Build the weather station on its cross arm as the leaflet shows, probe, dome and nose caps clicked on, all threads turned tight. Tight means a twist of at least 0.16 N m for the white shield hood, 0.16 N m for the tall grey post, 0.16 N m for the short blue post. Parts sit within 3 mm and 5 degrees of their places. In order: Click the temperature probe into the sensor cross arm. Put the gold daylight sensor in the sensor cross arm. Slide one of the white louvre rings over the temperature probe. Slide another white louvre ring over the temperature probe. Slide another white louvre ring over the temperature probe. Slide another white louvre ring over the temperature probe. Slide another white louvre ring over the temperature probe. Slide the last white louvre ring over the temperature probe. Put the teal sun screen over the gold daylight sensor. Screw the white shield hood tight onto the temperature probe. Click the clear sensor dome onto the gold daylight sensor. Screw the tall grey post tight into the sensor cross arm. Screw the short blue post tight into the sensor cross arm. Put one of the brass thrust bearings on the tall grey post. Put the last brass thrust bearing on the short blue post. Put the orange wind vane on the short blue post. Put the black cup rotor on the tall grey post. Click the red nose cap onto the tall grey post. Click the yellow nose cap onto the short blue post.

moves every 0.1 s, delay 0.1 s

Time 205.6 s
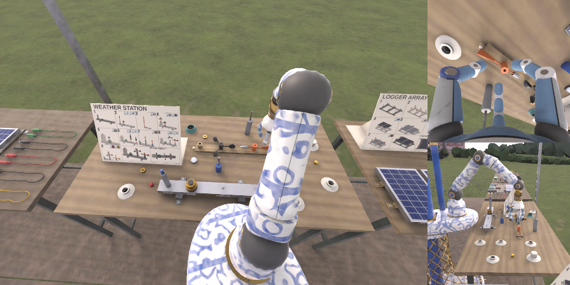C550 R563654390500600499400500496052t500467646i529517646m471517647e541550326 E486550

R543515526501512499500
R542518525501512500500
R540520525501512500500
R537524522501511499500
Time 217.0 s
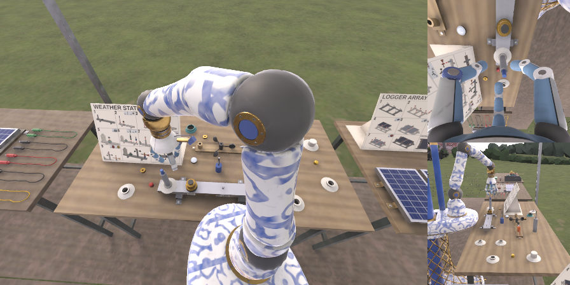C550 R460624340499600501444500417048t500469647i528516647m472516647e515529287 E486550

R551497516499517499500
R552504514500516499500
R552509513500516499500
R551513513500516499500
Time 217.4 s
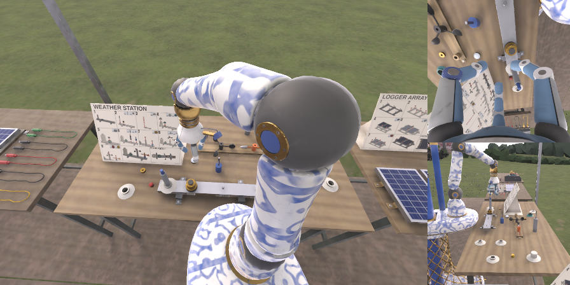C550 R482624346499600500425500433048t500469647i528516647m472516647e519528282 E486550

R550517512500516499500
R550518510500516499500
R550520509500516499500
R549522508500515499500
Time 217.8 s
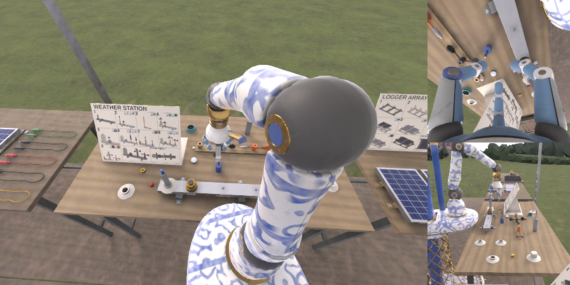C550 R504631351500600500411499454048t500469647i528516647m472516647e522529285 E486550

R548522507500515499500
R548523506500515499500
R548524506501515499500
R548524504501515499500
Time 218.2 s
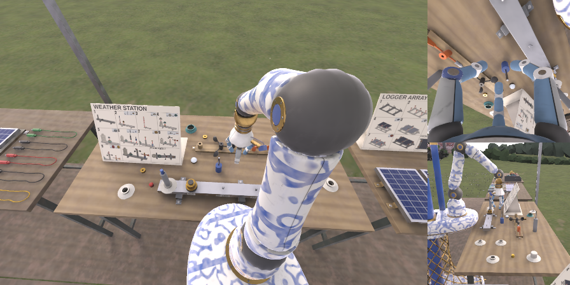C550 R525641354500600499403499475048t500469647i528516647m472516647e526530292 E486550

R548524503500515499500
R548525503500515499500
R548525502501515499500
R547525501501514499500
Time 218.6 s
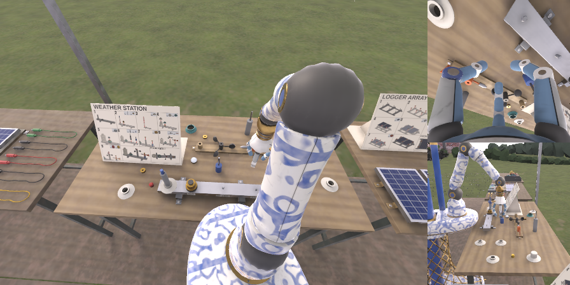C550 R546652356499600499400499498048t500469647i528516647m472516647e532534302 E486550

R547525501500515499500
R548524501500515499500
R548523500500515499500e521517522
R548522499501514499500e522518520
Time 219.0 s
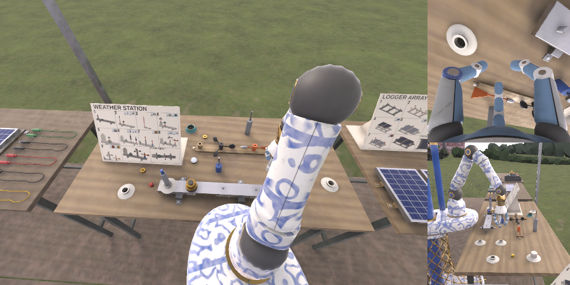C550 R567663356499600499402500520048t500469647i528516647m472516647e542541312 E486550

R543519500501513499500
R536515499500511499500
R525509499500508499500
R514504500501505500500
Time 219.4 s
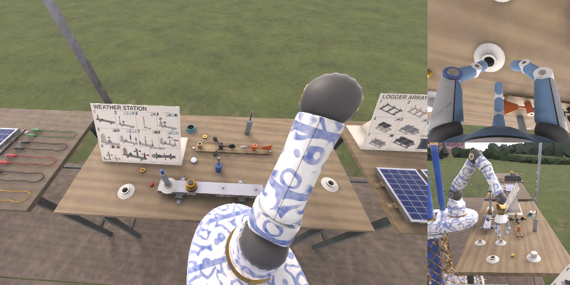C550 R584671356500600499407500538048t500469647i528516647m472516647e550547318 E486550

R505502500
hold
hold
hold
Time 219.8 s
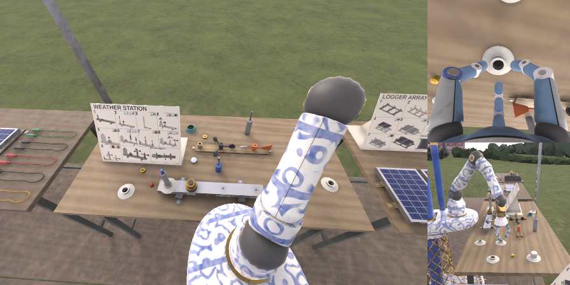C550 R587671356500600500409499540048t500469647i528516647m472516647e552547318 E486550

hold
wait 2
R501508500
R501517499499500499500
R501519499
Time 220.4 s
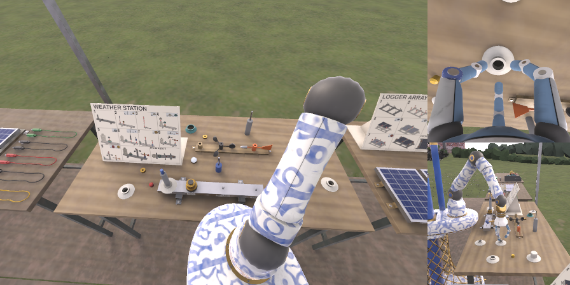C550 R587674356500600500409500540048t500469647i528516647m472516647e553549320 E486550

R500515500
R500508500
hold
hold
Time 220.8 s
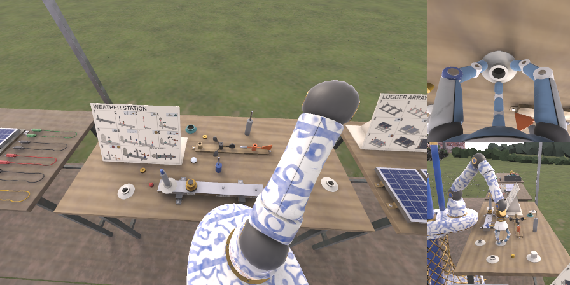C550 R587679356500600499408501540048t500469647i528516647m472516647e554552322 E486550

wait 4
Rt500506500i495497500m505497500
hold
Rt500506500i494497500m505497500
Rt500506500i494497500m505497500
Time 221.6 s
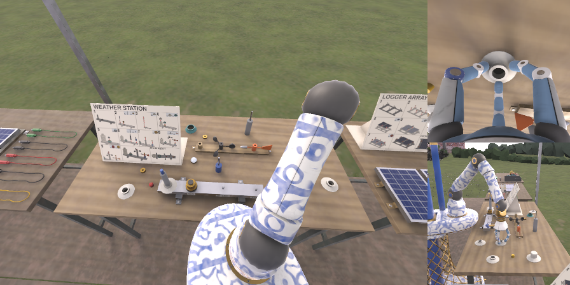C550 R587679356501600499408501540038t500474647i524514647m476514647e554552322 E486550

Rt500506500i494497500m505497500
Rt500501499i494496499m505497499
Rt500504498i495497498
Rt500510496i489493494m511494495
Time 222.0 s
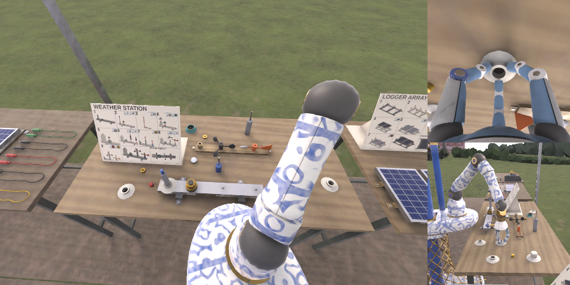C550 R587679356500600499408501540033t500476647i521512648m479512647e554551322 E486550

Rt500516494i482490491m517490492
Rt500517493i481489490m519489490
R499494500
R496482500500499500500t500515493
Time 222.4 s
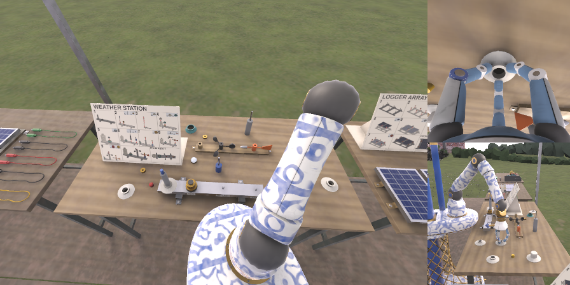C550 R587679356500600499408501540030t500478647i520512647m480512647e553551321 E486550

R488471500500496500500i482488490
R475465500500492500500
R464466501500489500500
R458470501500487501500
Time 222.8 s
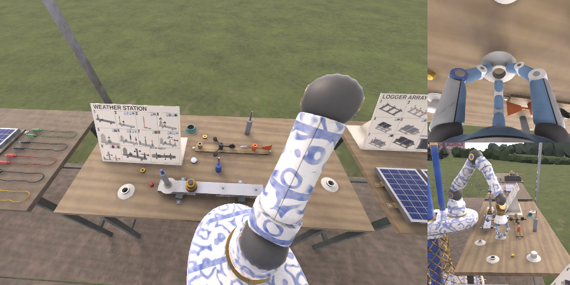C550 R579666356501600500405501532030t500478646i519512647m480512647e544542313 E486550

R455473501500486501500
R452476500500485501500
R451479500500485501500
R451480499499485501500
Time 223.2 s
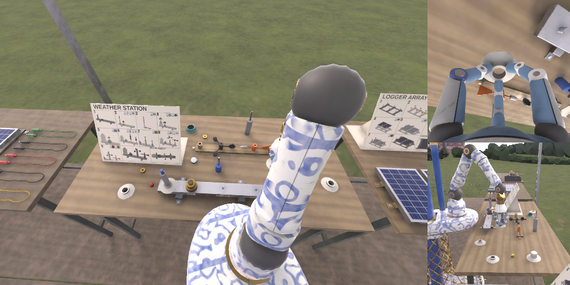C550 R559655356500600501401500511030t500478646i519512647m480512647e534534303 E486550

R451481499499485500500
R450483498500485501500
R450484498500484501500
R450484496500484501500
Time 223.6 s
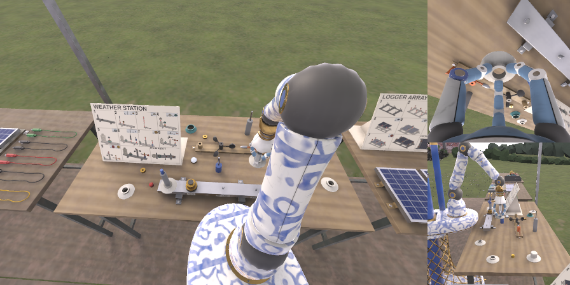C550 R537647355501600501401501488030t500478646i519512647m480512647e527531294 E486550

R449485496500484501500
R449486495500484501500
R450487494499484501500i483487490m519490490
R450487492499484501500
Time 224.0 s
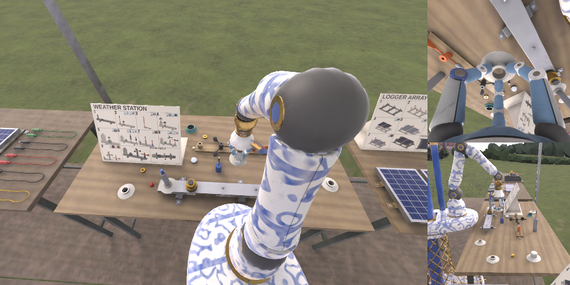C550 R515641353501600501407501465030t500478646i519512647m480512647e523529288 E486550

R449488491500484501500
R449488490500484501500
R449489489500484501500
R449490489500484501500
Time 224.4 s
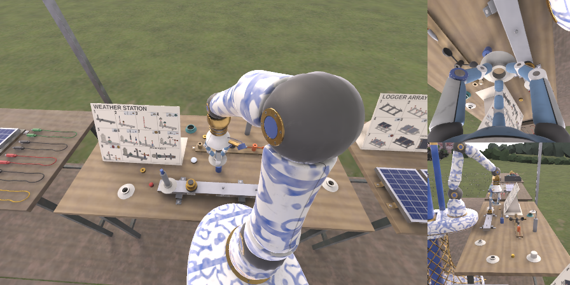C550 R493635348501600501418501443030t500478646i520512647m480512647e519529286 E486550

R450491488499484501500
R450492487499484501500
R450493487500484501500
R450493486500484501500
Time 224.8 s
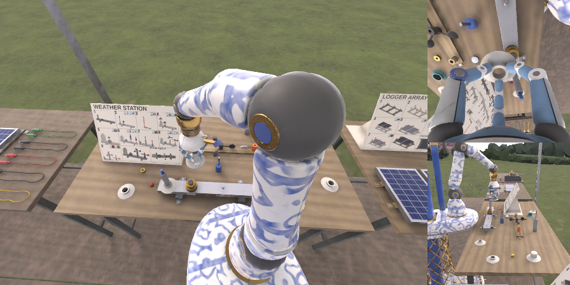C550 R471631343501600501434501425030t500478646i520512647m480512647e515530289 E486550

R450495485500484501500
R452498485500485501500
R460502488500487501500
R473505491500491501500
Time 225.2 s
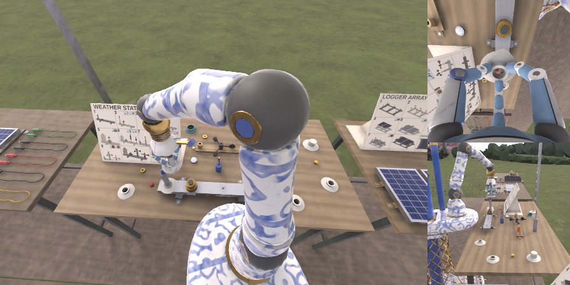C550 R450630336500600501454501411030t500478646i520512647m480512647e508532294 E486550

R485506495500495501500
R494503498
hold
hold
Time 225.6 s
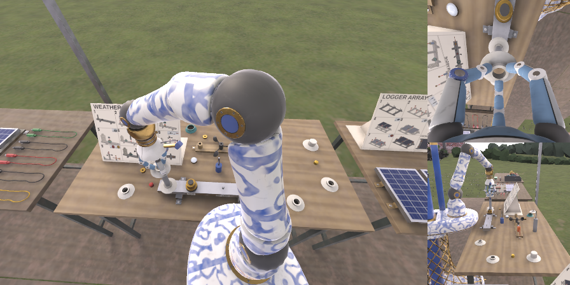C550 R444632334500600501460501408030t500478646i520512647m480512647e506533296 E486550

hold
hold
hold
hold
R500507501
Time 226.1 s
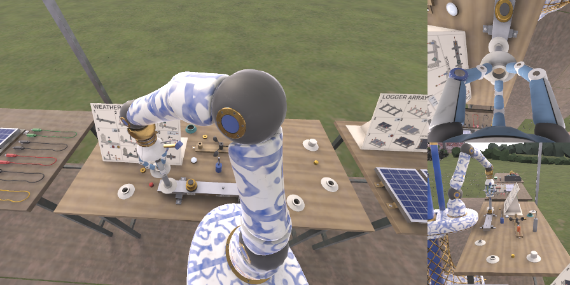C550 R444632334499600501460501409030t500478646i520512647m480512647e506533296 E486550

R501515501
R501518501t500514494m518489490
R500517500
R500513500
